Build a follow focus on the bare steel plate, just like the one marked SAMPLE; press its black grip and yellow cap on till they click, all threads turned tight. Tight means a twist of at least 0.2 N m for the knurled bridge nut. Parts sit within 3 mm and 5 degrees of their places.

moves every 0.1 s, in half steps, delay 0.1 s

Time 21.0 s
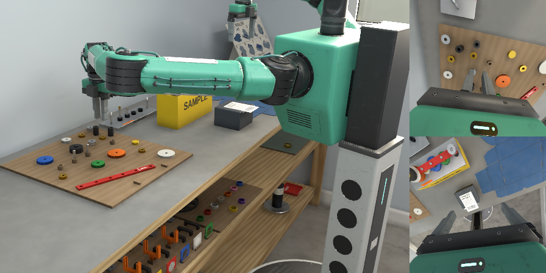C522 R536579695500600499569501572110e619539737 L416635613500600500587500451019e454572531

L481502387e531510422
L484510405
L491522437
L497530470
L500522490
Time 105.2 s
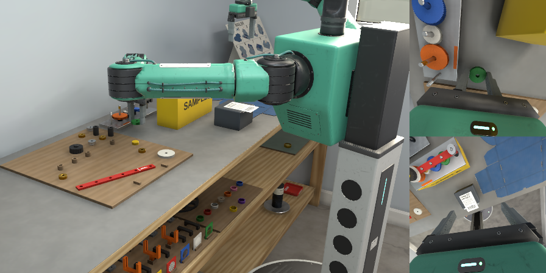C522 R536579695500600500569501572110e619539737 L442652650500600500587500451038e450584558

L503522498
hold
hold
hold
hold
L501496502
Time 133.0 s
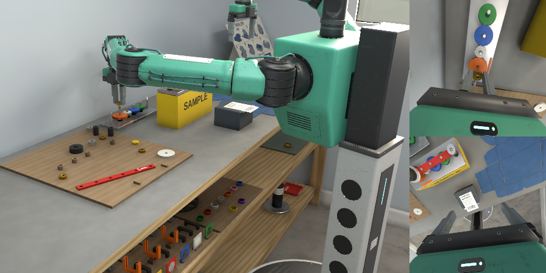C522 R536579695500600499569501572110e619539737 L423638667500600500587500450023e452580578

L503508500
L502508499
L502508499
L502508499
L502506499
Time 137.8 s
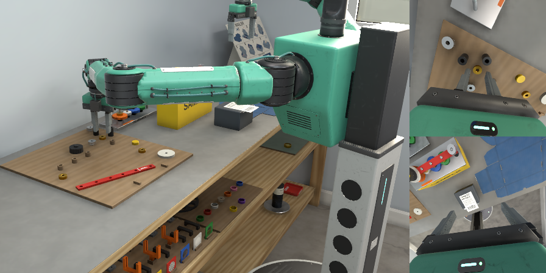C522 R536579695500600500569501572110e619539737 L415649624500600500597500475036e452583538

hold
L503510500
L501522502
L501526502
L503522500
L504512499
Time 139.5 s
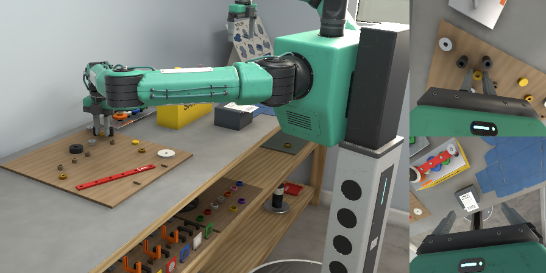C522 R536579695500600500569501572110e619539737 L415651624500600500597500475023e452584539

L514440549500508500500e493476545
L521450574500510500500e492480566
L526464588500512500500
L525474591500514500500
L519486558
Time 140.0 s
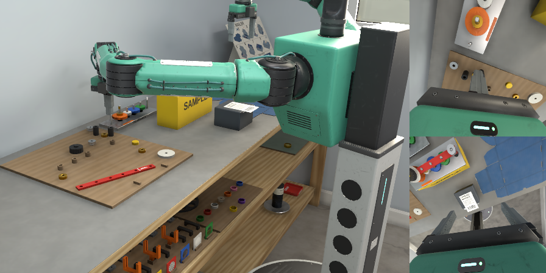C522 R536579695500600500570501572110e619539737 L420638642500600500594500466000e450579551

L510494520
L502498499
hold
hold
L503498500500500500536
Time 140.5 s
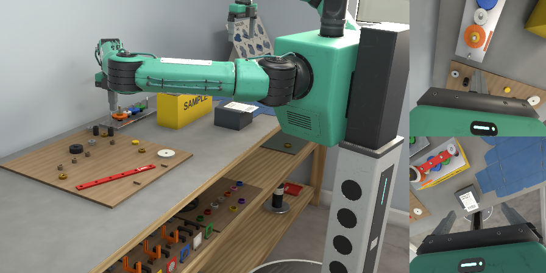C522 R536579695500600500569501572110e619539737 L421637647500600500593500464000e450579558

hold
hold
hold
hold
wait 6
L502496499
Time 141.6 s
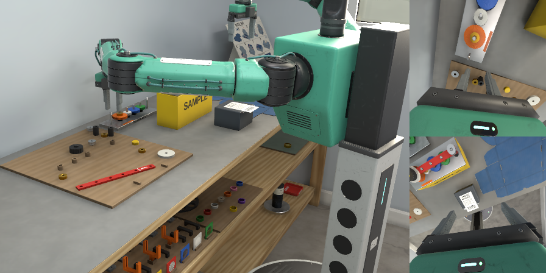C522 R536579695500600500569501572110e619539737 L421637647500600500593500464036e450579558

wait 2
L502498496500502500500
L499496488500516500500
L496496478500534500500
L494504469501550502500
L491514462501562502500
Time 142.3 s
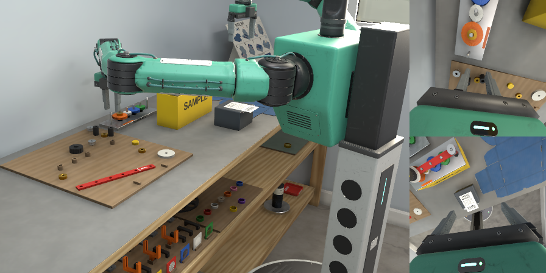C522 R536579695500600499569501572110e619539737 L420637645500600500588500452036e450579556

L490520460500566500500e500506477
L490522460498566501500
L491524462500566503500
L490526463500562500500
L493528470500548500500
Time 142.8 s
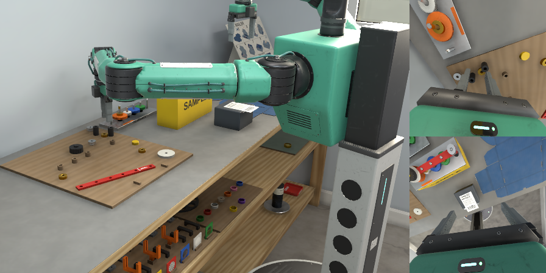C522 R536579695500600499569501572110e619539737 L417643634500600500544500410036e450581547

L497530480500534500500
L500520490500518500500
hold
hold
hold
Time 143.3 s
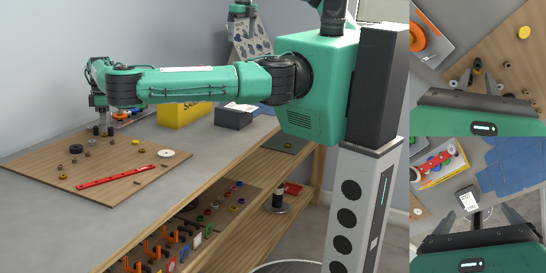C522 R536579695500600500570501572110e619539737 L416649630500600500518500402036e451584543

hold
L503512500
L503524500
L502526499
L502522499
L503512500
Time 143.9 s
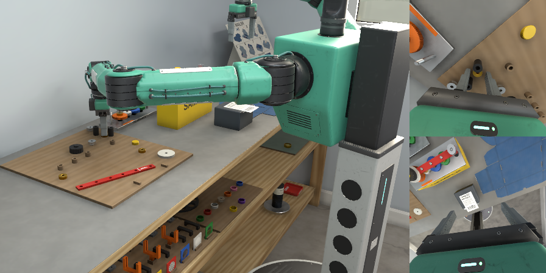C522 R536579695500600500569501572110e619539737 L416653630500600500518500402036e451586544

L503502500501500502464
L503498500e499496506
Le499494506
hold
hold
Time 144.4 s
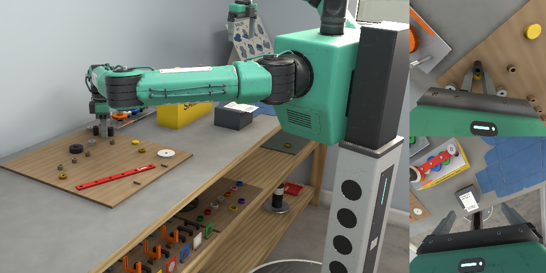C522 R536579695500600500569501572110e619538737 L416656630500600500518500402023e451586544

L500486500
L498472497
L499456498
L502444503500498500500
L510434523500488500500
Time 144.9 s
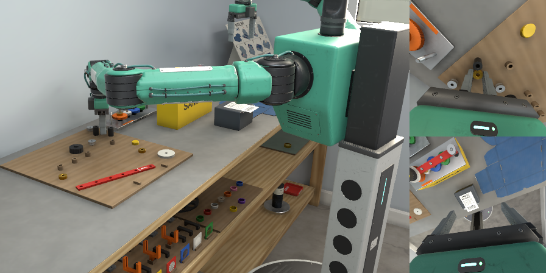C522 R536579695500600500569501572110e619539737 L415650629500600500518501402023e451584543

L516434545499476498500
Re499502498 L523450570497464500500e493478568
L529470586498454501500e495486584
L529484593500450500500e500490587
L531492594502450499500
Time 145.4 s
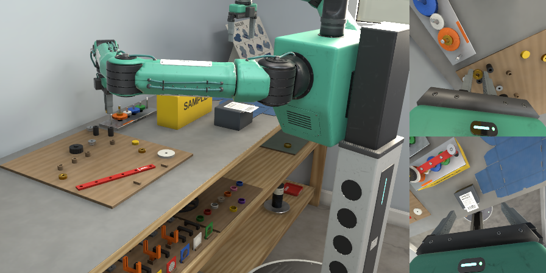C522 R536579695500600500569501572110e619539737 L419637644500600500544500410023e450579556

L531494594501450502500
L529496593501452502500
L528506584500454500500
L524516572500460500500
L516524548501474502500
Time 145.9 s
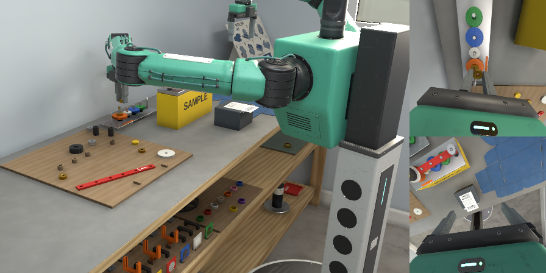C522 R536579695500600500569501572110e619539736 L426636670500600499580500440023e452579580

L507528522503488500500
L504520505
L503506500500498500500
hold
hold
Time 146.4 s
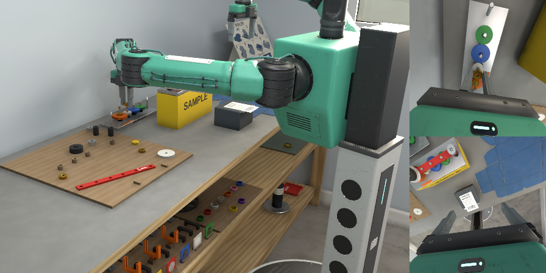C522 R536579695500600500569501572110e619539736 L428642677500600500587500451023e454582586

hold
hold
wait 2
L500500497
L502506496
L502508496
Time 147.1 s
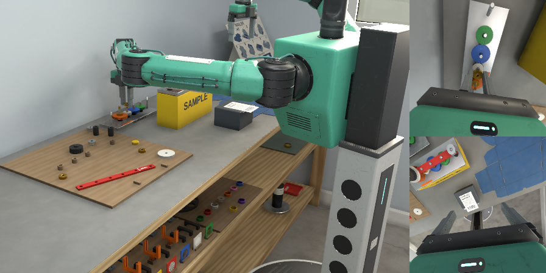C522 R536579695500600499569501572110e619539736 L428643677500600500587500451023e454582587

L500508497
L502508499
L502510499
L502508499
L502508499
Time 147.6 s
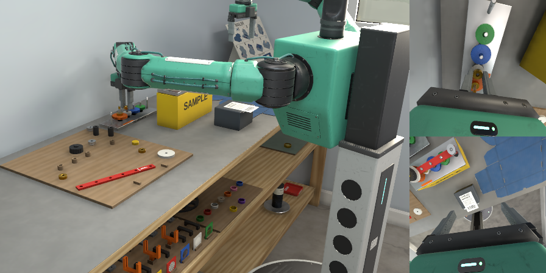C522 R536579695500600499569501572110e619539737 L428646676500600500587500451023e454584586

L502508499
L502508499
L502506499
L503508498
L503508498
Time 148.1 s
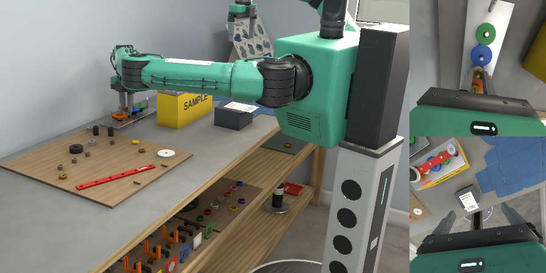C522 R536579695500600499569501572110e619539737 L428648677500600500587500451023e454585587

hold
hold
L502498499500500500500
hold
hold
hold
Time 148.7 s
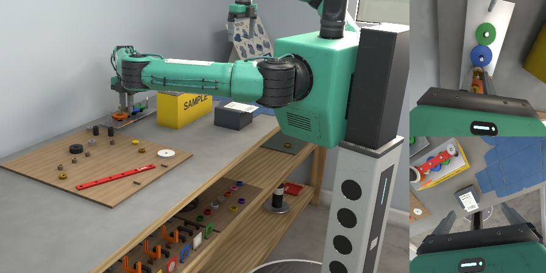C522 R536579695500600499569501572110e619539737 L428649677500600500587500451023e454585587

hold
L502498499500500500510
hold
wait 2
L502484496
L504460492
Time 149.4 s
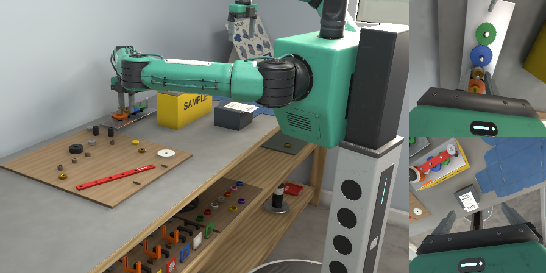C522 R536579695500600499569501572110e619539736 L428649677500600500587500451033e454586587

L512442469
L523438433
L531454402500500500503e482480399
L537482383e486492384
L540506376e494502378
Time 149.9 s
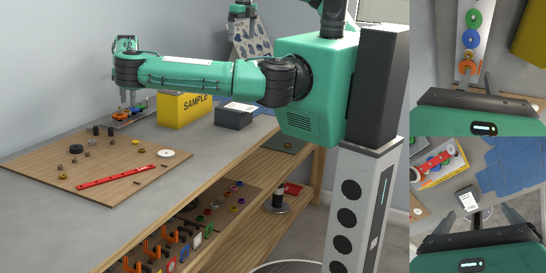C522 R536579695500600499569501572110e619539737 L432636663499600500587501451036e451580571

L540514376e502506382
L541514377e510508383
L541510377e517510382
L541512374e527510382
L541514374e535508384
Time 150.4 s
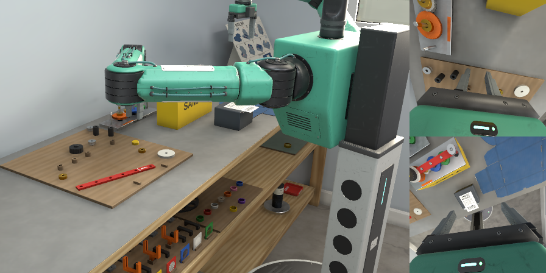C522 R536579695500600499569501572110e619539737 L443639630499600501587501451036e452581536

L538518384e541506392
L535522399
L527528425
L515534456
L508530481
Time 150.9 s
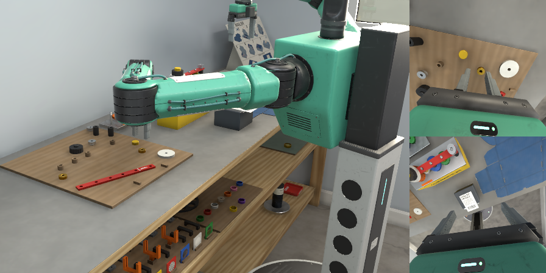C522 R536579695500600500569501572110e619539737 L452645601500600501587501451036e463583508

L505514494
L503502498
hold
hold
hold
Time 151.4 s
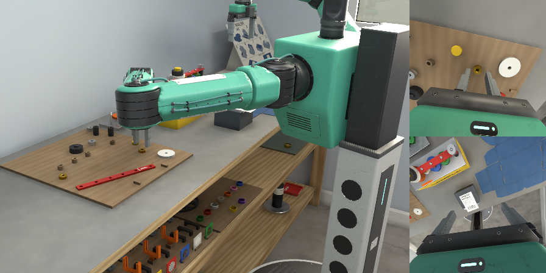C522 R536579695500600500569501572110e619539737 L453649598500600500587500451036e464584506

hold
hold
hold
L504498502
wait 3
L501510502
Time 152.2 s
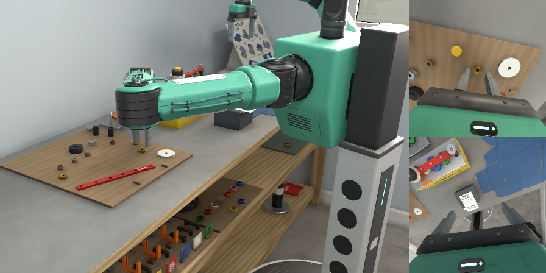C522 R536579695500600500569501572110e619539737 L453649599500600500587500451036e464584506

L501522502
L501524502
L503520500
L503512498
L502504499500500500464
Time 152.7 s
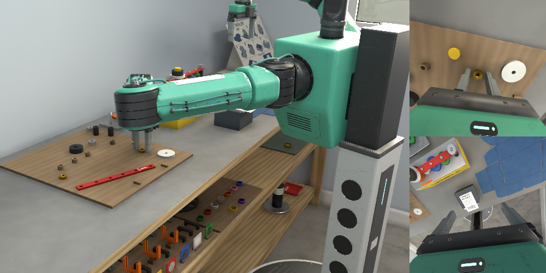C522 R536579695500600500569501572110e619539737 L453655599500600500587500451036e463585507

hold
hold
hold
L503494500
L502474506
L499454518
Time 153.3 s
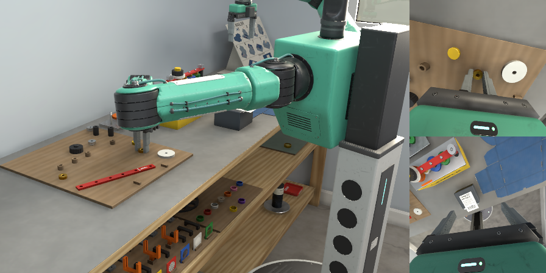C522 R536579695500600500569501572110e619539737 L452655599500600500587500451022e463585507

L492448553
L485452586
L479464606e453488605
L477474612e461486612
L478478614e467490617
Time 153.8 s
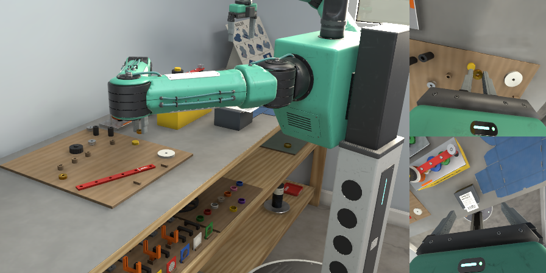C522 R536579695500600500570500572110e619539737 L449644616501600500587499451022e456583523

L479480613e475494614
L479478613e483490615
L478480614
L476480615
L476482615
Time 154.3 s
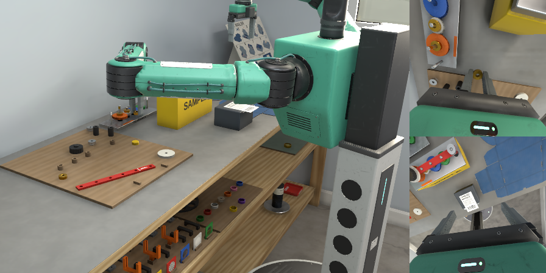C522 R536579695500600500569500572110e619540736 L442639648501600499587499451022e450580555

L477484612
L477488610
L480502597e527498610
L484516579
L489528548
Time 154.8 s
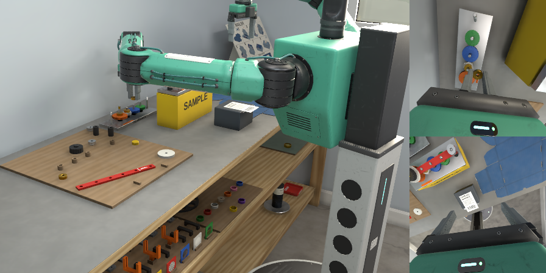C522 R536579695500600500569501572110e619539736 L435636678501600499587499451022e454579587

L494534519
L497522502
L499506498
hold
L502500499
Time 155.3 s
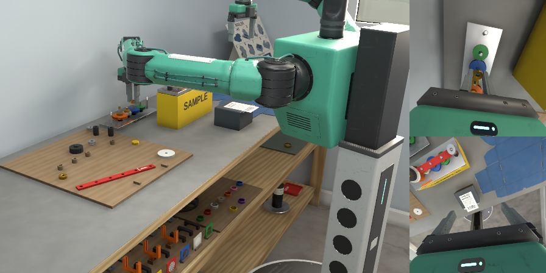C522 R536579695500600500569501572110e619539736 L433642685500600500587500451022e457582595

hold
hold
hold
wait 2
L501498494
hold
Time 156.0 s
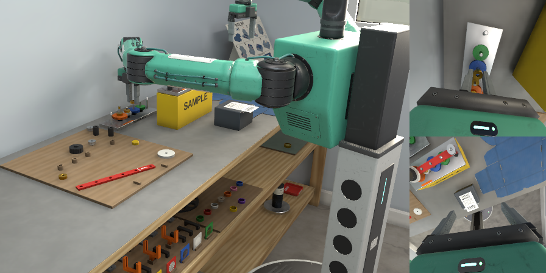C522 R536579695500600499569501572110e619539736 L433642685500600500587500451022e457583595

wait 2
L502498499
L502502499
L502506499
L502508499
L502508499
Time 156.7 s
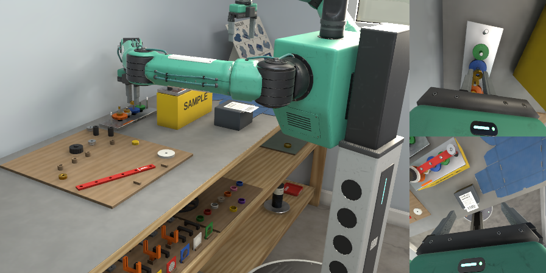C522 R536579695500600499569501572110e619539737 L433643685500600500587500451022e456583594

L502508499
L502512499
L500516497
L500520497
L500522497
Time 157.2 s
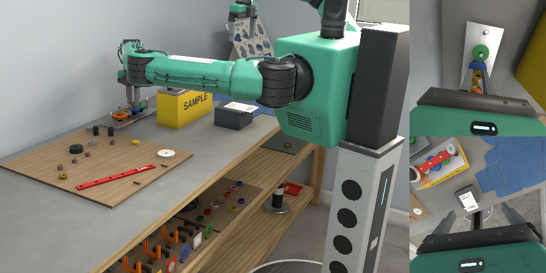C522 R536579695500600500569501572110e619539737 L433645685499600500587501451023e457584594

L502510499
L502506499
L502508499
L500508497
hold
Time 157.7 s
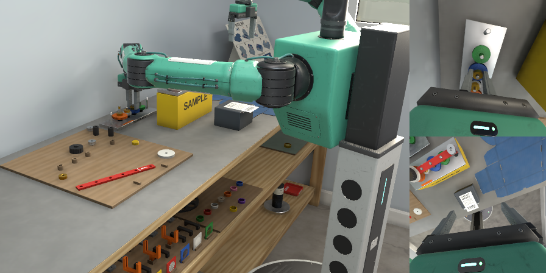C522 R536579695500600500569501572110e619539736 L433648685499600500587500451022e457586595

hold
L502498499
hold
hold
hold
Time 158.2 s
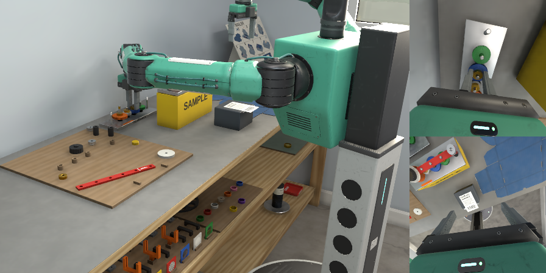C522 R536579695500600499569501572110e619539737 L433649685500600500587500451022e457586595

L500498497500500500510
hold
hold
L502478496
L502452489
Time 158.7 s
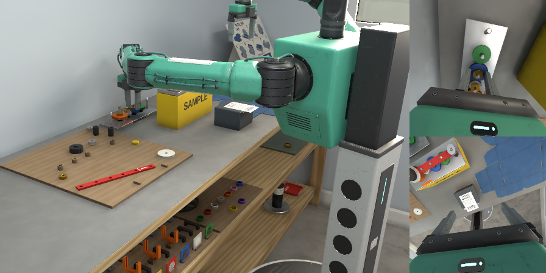C522 R536579695500600499569501572110e619539736 L433649685500600500587500451032e457586595

L493436458
L483434418500502500503
L475454389e473480400
L471476377e478490390
Re494504499 L470492373e485498386
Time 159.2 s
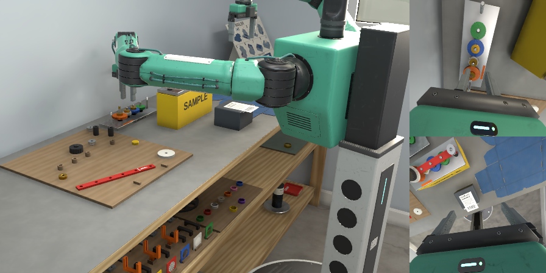C522 R536579695500600499569501572110e619539737 L430635670499600500587500450035e452580578

L472500372e492504389
L473504373e501506387
L473504373e507504390
L473508373e514506395
L471508374
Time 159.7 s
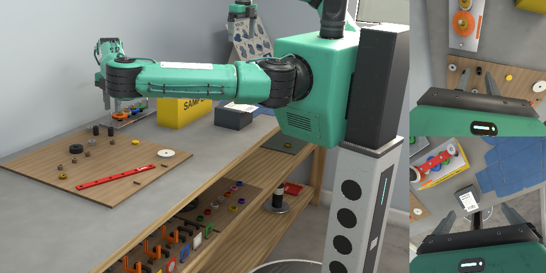C522 R536579695500600499569501572110e619539737 L421635635500600500587500450035e450580545

L471510374
L472510376
L474510375
L474508375
L474508375e539502426
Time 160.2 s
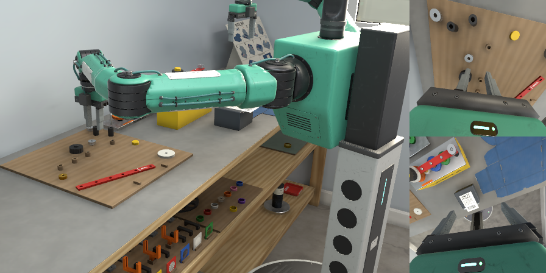C522 R536579695500600499569501572110e619540736 L413638600500600500587500450035e458583518

L472508376e540500430
L472508376e541502437
L472510376e540502443
L476514388
L480520403
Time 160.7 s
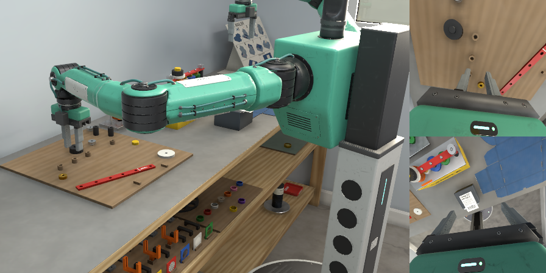C522 R536579695500600500569501572110e619539737 L405641565501600500587500450035e470583498

L488528434
L494532465
L499524486
L502508496
hold
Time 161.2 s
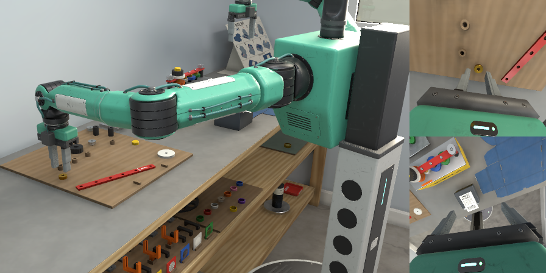C522 R536579695500600500569501572110e619539737 L401649549501600500587499450035e474584492

hold
hold
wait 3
L502496503
hold
hold
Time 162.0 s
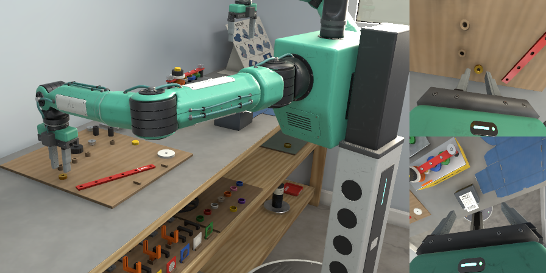C522 R536579695500600500569501572110e619539737 L401649549501600500587499450035e474584492

hold
L506510501
L510522503
L507526502
L503522500
L503512500
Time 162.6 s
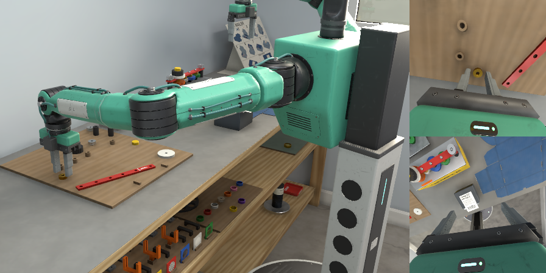C522 R536579695500600500569501572110e619539737 L402653550501600500587499450035e474584492

L503504500501500502464
hold
hold
hold
L503492500
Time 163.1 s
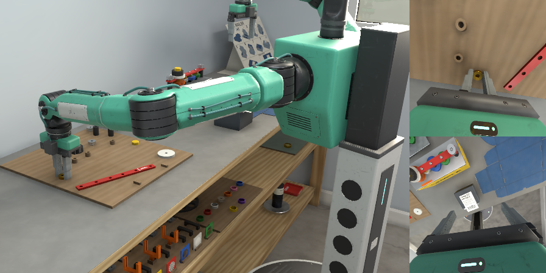C522 R536579695500600500569501572110e619539737 L402656550500600500587500450022e474584492

L506472508
L510452523
L517448560
L526454595
L531466614
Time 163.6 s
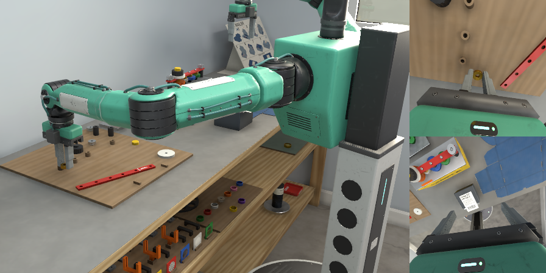C522 R536579695500600500569500572110e619539737 L404648556500600501587500450022e473584494

Re497502500 L533478618e457494562
L534482619e456490568
L533480620
L534482619
L534482619
